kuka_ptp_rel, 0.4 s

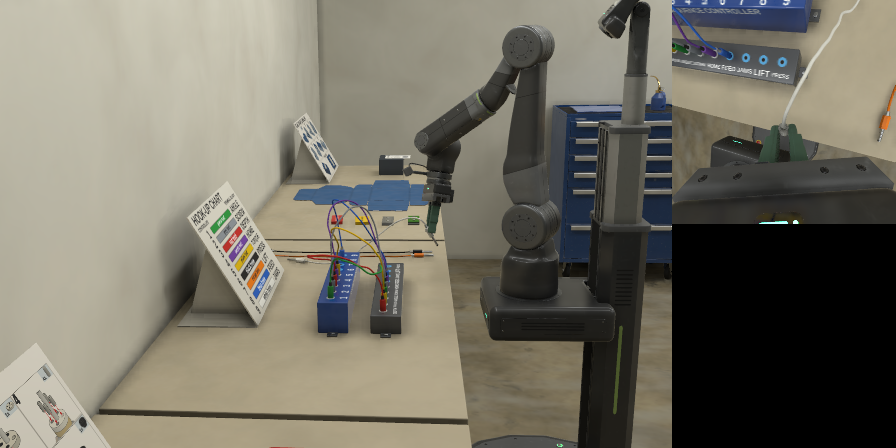R joints 29 10 115 21 56 -54, 304 -129 938, 15 26 -95, 24 -95 -22, 12. Torso joints 406. Base. Camera 381 1944 1487, 8 -96 -25, -100 -8 -2

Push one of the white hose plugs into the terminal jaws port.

PTP_REL {A1 -12.22, A2 -0.24, A3 8.24, A4 33.07, A5 -24.65, A6 -29.44}
GRIP(0.2)
